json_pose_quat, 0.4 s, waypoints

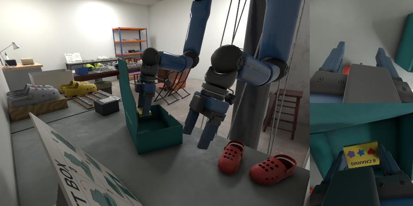R 507 14 124, 21 0 -98, 1 -100 0, 69. L 431 303 136, 38 0 -93, 1 -100 0, 70. Base. Camera 654 641 387, -29 -89 -34, -95 32 -4
{"right": {"position": [0.507, 0.014, 0.124], "rotation": [0.002, 0.994, 0.003, 0.105], "gripper": 0.069}, "left": {"position": [0.431, 0.303, 0.136], "rotation": [0.002, -0.982, -0.004, -0.191], "gripper": 0.070}, "base": [0.000, 0.000, 0.000]}

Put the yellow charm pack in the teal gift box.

{"right": {"position": [0.517, 0.013, 0.049], "rotation": [-0.003, 0.994, 0.007, 0.104], "gripper": 0.066}}
